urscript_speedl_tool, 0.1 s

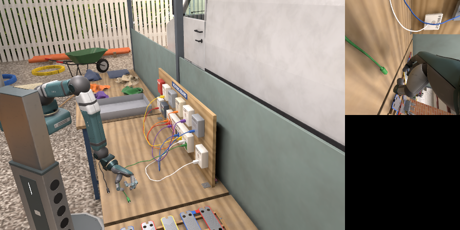R -263 899 1125, 12 71 -70, 99 0 17, 14, tips 17 27 106, 17 67 107, 6 44 74. Base. Camera 964, -2 40 92, 100 4 0

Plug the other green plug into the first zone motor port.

speedl(in_tool([0.078, 0.000, 0.071, 0.00, 0.00, 0.00]), a=5)
rq_move(218)
set_thumb([0.000, 0.000, 0.000])
set_index([0.000, 0.000, 0.000])
set_middle([0.000, 0.000, 0.000])
set_base([0.000, 0.000, 0.00])
